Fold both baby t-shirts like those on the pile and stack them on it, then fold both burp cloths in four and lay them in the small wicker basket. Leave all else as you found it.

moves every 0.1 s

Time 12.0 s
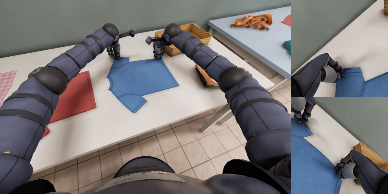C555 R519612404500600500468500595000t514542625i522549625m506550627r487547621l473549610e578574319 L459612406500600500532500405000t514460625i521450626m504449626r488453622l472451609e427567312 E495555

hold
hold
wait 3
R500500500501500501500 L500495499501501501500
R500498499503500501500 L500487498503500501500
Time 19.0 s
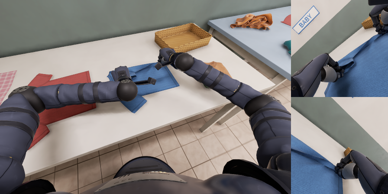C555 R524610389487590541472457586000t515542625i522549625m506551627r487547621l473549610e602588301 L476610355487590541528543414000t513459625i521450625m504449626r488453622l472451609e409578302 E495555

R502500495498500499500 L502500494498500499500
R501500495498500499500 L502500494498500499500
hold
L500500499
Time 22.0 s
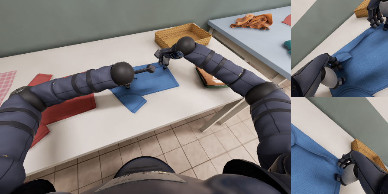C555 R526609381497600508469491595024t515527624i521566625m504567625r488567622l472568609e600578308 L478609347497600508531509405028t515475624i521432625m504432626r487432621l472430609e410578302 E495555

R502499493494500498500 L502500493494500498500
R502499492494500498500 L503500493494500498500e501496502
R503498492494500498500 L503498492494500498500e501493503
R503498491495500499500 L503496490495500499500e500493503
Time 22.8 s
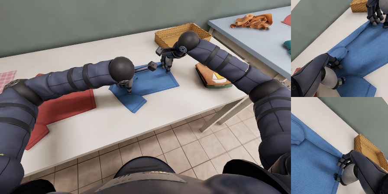C555 R530607372501600496469505595024t515527624i521566625m504567625r488567622l472568609e602576307 L481606337502600496531495405028t515475624i521432625m504432626r487432621l472430609e410571304 E495555

R506486481 L507487480e504479507
R506486480 L507486479e505478507
R506489481501500500500 L506489479501500501500e506479507
R506493481 L506494480e506483506
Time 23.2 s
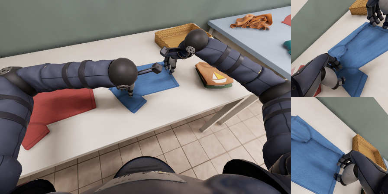C555 R532601364501600497469504595024t515527624i521566625m504567625r488567622l472568609e608574304 L484601328501600497531497405028t515475624i521432625m504432626r487432621l472430609e411562307 E495555

R506496482501500501500 L506498481501500500500e507483505
R506498484 L506499481e507481505
R505499485 L505500482501500501500e510484505
R504499486501500500500 L504500485e509485504
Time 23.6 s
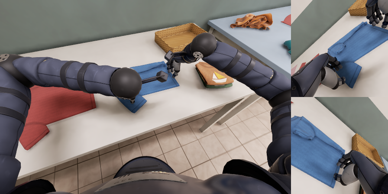C555 R535600356500600498469502595024t515527624i521566625m504567625r488567622l472568609e612573300 L487600320501600499531499405028t515475624i521432625m504432626r487432621l472430609e415554310 E495555

R504500487e508502492 L504500486e508485504
R504501488501499500500 L504500487501500500500e508489504
R503500490 L503500490e507492503
R502499493 L503499492e506489502
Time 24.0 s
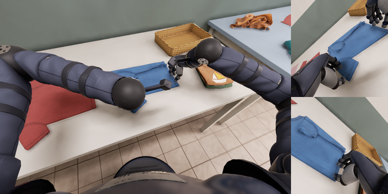C555 R536601351500600500468500595024t515527624i521566625m504567625r488567622l472568609e616573296 L488601315500600500531500405028t515475624i521432625m504432626r487432621l472430609e418550311 E495555

R501500495 L501500495e503494501
hold
R500499501
hold
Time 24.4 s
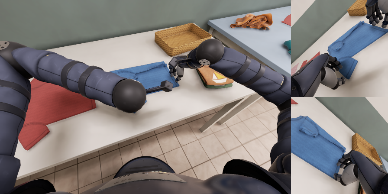C555 R537600350500600500468500595024t515527624i521566625m504567625r488567622l472568609e616573296 L489600313500600500531500405028t515475624i521432625m504432626r487432621l472430609e419548311 E495555

Rt500503500i500497500m500497500r500497500l500497500 Lt500496500i500503500m500504500r500504500l500504500
R500502500501500500500t500506499i500498500m500499500 L501502499t500495500i500504500e503497500
R500504499t500503500i500498500m500497500l500498500 L501504499501500501500t500498500i500502500m500501500r500504500e504493501
R501506498501500501500t500506498i500497499 L501505499t501493498i500503499m500502499e505492501
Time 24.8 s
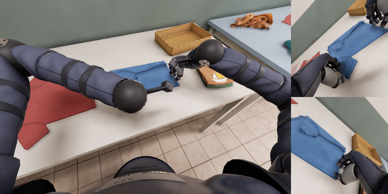C555 R537600350500600501468500595018t515531624i521564625m504565625r488564622l472566609e616573296 L489600313500600500532501405021t515471624i521435625m504435626r487435621l472434609e420545312 E495555

R502507498t501513496i500493498m500496499 L500507499502500500500t500499500i500501500m500501500e503495501
R501508498502500501500t500502500i500499500m500499500 L500508498502500500500t501495499i500502500m500503499e505495501
R500509498t500503500i500498500m500499500 L501509498502500501500t501490498i500505499m500504499e508495502
R501510498502500501500t499491503i500503502m500501501 L501510499502500501500t500502501i500500501m501500500e507495502
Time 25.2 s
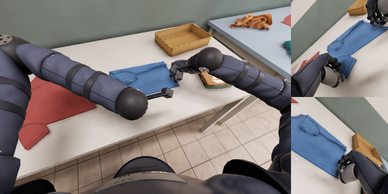C555 R537605349499600503468497595009t515537623i521561625m504562625r488564622l472566609e618575293 L489605313499600503532503405012t516465623i521438625m504438625r487436621l472434609e423544312 E495555

R502510498502500501500i500502501 L501510499502500501500i500499501m500499501e507496502
R501510498502500500500m500501500 L501509498502500501500m500498501e508501502
R501509498502500500500 L501509498502500500500e505504502
R501508498502500501500 L501509499502500500500
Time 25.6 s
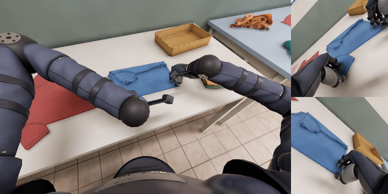C555 R538609349498600506468494595017t515531625i521563626m504563625r488564622l472566609e620576290 L490609312498600506531507405018t515470624i521437626m504437625r487436621l472434609e426544313 E495555

R501507498502500501500 L500508499
R501506499 L500506499501500501500
R500505500501500500500 L500504499
R500503500
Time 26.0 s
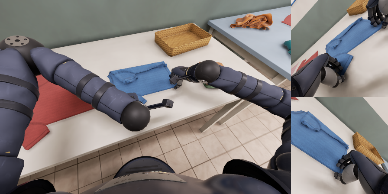C555 R538612348497600508468492595017t515531625i521563626m504563625r488564622l472566609e620577288 L490612312497600508531508405018t515470625i521437626m504437625r487436621l472434609e427546313 E495555

L500501500
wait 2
Rt500506500i500494500m500495500r500495500l500494500 L500501501t500494500i500506500m500505500r500505500l500505500
R500501501
R499501502t500506500i500494500m500495500r500494500l500494500 L499501502t500494500i500507500m500506500r500505500l500506500
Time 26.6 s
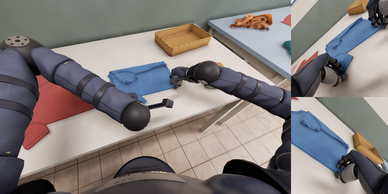C555 R538612348497600508468491595010t515535625i521559626m504560625r488560622l472561610e621578288 L490612312497600508531508405011t515466625i521441626m504440626r487440622l472438609e427546314 E495555

R499501503t500506500i500494500m500495500r500494500l500494500 L499501503t500494500i500507500m500506500r500505500l500506500
Rt500506500i500494500m500495500r500495500l500494500 Lt500495500i500507500m500506500r500505500l500506500
R499501502t500506499i500493499m500495500r500494500l500494500 L499501502t500494500i500507499m500506500r500505500l501506500
Rt500507499i500493498m500495500r500494500l501494500 Lt500494500i500507498m500506500r500505500l501506500
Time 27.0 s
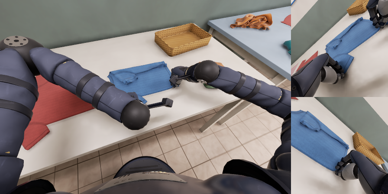C555 R538612349497600508468491594000t515539625i521553626m504554626r488554622l472554610e620578289 L489612313497600508531508405000t515461625i521449626m504447626r487446622l472445609e427546313 E495555

Rt500507499i500493498m500495500r500494500l501495500 Lt500493499m500506499r500505500l500506500
Rt500503499m500494499r500495499 Lt500493499r500505500
Rt501505498i500497499m500498499 Lt500494498m500501499r500504500
Rt501511496i499495498m500497498 Lt501490496i499506498m500502499
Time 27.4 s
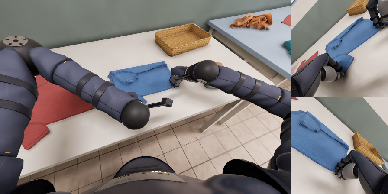C555 R538612350497600508468491594000t514538626i522551626m504551626r488547621l473549610e620578289 L489612313497600508531508405000t515459626i522450626m504452625r487452622l472451609e427546313 E495555

Rt502516495i499493497m501497498 Lt501485495i498509497m500503499
Rt502517495i499492497m501496498 Lt501486495
Lm501503498
L500501500
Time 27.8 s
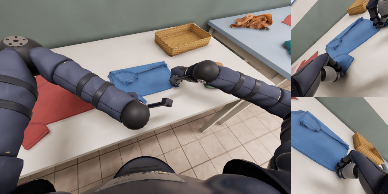C555 R538612349497600508468491594000t514544624i522551626m504550625r488547621l473549610e620578289 L489612313497600508531508405000t514456624i521450626m504453625r487453622l472451609e426546313 E495555

hold
hold
hold
R500497501498500500500 L499492502499500499500
R500494502497500499500 L499484503497500499500e492480497
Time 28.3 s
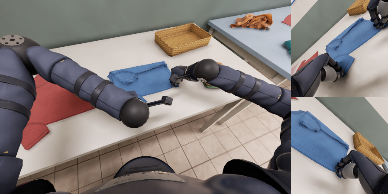C555 R538611349498600506468493595000t514544624i522551626m504550625r488547621l473549610e620578289 L489610314498600507531507405000t514456624i521449626m504452625r487453622l472451609e426545313 E495555

R499493503497500498500 L498480505496500499500e490470495
R498493503496500499500 L498480508496500499500e487475494
R498493504496500499500 L497481510496500498500e486484492
R498494505496500499500 L496482513496500498500t501498499i500502499m500498500r500496500l500498500
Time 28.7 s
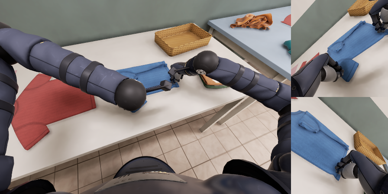C555 R537608351500600500468499595000t514544624i522551626m504550625r488547621l473549610e617576293 L488601317500600500532500405000t514457624i521449626m504452625r487453622l472451609e421534310 E495555

R498494506496500498500 L494483515496500499500l501496500
R498493507496500498500t501505498i499496498m500499499r500504500l500504500 L494483517496500499500t501496499i500503499m500499500
R498494507496500499500 L494485518496500499500t501493498i499505498m500501499l500498500
R497496507497500499500t501506498i499495498 L494487519497500499500t501496499i499504499m499500500
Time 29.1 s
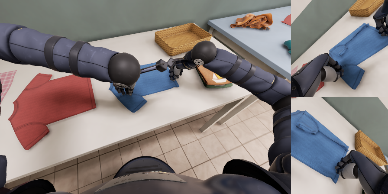C555 R536605354502600494468506595000t514544624i521552626m504550625r488550621l473553610e614575297 L486594325501600494532494405000t514456624i521448626m504450625r487449622l473447609e414531307 E495555

R498497505t501504499i499496499m500499500 L496492512t501497499i500503499
Rt501503499i500497499 Lt501498499
L500500500500500499500t500499499i500502499m501500500
Rt501502499
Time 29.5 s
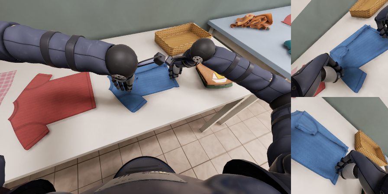C555 R536605355502600494469507595000t514543624i522552626m504550625r488551621l473553610e613575299 L485592327503600493531493405000t514459625i521450625m504450625r487449622l472447609e411531306 E495555

L499500500500500500500
R500500500499500500500t501503498 Lt501496499
hold
Rt501504498
hold
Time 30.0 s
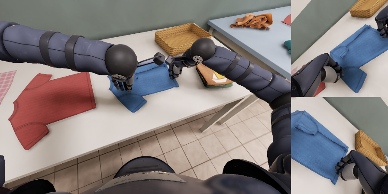C555 R536605354502600493468507595000t514543624i522552626m504550625r488551621l473553610e613575299 L485592327502600493531493405000t514459624i522451625m505450625r487449622l472447609e411531306 E495555

Lt501497499
Li501499500
hold
Rt500504499
Li500498500
Lt500498499
hold
hold
Lt500496499
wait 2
Lt501497499
Ri500498500
Rt500503499
hold
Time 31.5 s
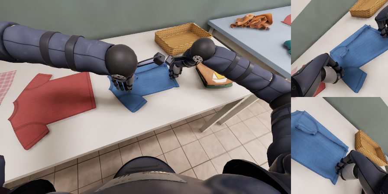C555 R536605354502600493469507595000t514543624i522552626m504550625r488551621l473553610e613575299 L485592327502600493531493405000t514459624i521451625m505450625r487449622l472447609e411531306 E495555

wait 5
Lt500497498i501498500
hold
Lt500496498m500501500
hold
Li500498500
hold
hold
R500500499501500500500 L501503496
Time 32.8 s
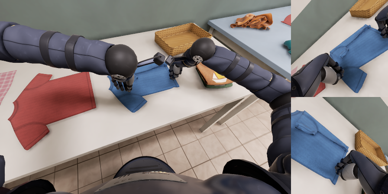C555 R536605354502600493469507595000t514543624i522551626m504550625r488551621l473553610e613575299 L485592327502600493531493405000t513459623i522451625m504450625r487449622l472447609e411531306 E495555

R500500497t500498500i500503500m500503500r499504501l499503500 L502506493501500500500t500501500i501494501m499496500r500496500l500496500
R501501496501500500500t500489501i500511501m500511501r500508500l500508500 L503508491501500501500t500510501i502486502m499488501r500492500l499489500
R501501496501500501500t500482500i501517500m500516501r500519501l500514500 L503510490501500501500t500518500i502479501m500484500r500483500l500486500
R501502496502500501500t501484500i500517500m500511499r500515500l499514500 L504512488502500500500i500481500m500489499l499488500
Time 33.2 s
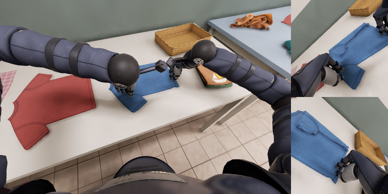C555 R536605353502600495468506595011t514533624i522559628m504560626r487560622l472561610e614575298 L486596323502600495531494405013t513468624i523441628m504440626r487440622l472437609e414533307 E495555

R500502496i499512499m500510499r500509500l500510500 L504512488502500500500t501509500i499493498m500491500l501492500
R500502496502500500500i499506499r500503499l500505499 L503513488502500501500i499495498r500496500l501495500
R501503496502500501500t500499500 L503514488502500501500i499498499e512502505
R501504496502500501500i500499499r500501500 L503513490502500501500i499498500e510504505
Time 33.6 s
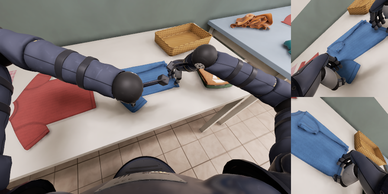C555 R537607351501600498468502595031t515524624i521570626m504569625r487569621l472571609e616575295 L487602318501600498531498405032t514477624i522431625m504431625r487430622l473429609e418535309 E495555

R501504497502500501500t500501500 L503512492502500501500t500499500e509507505
R501505498 L501513494e507508504
R500505498502500500500 L501512496502500500500t501499501i500501500
R500506498 L501511496
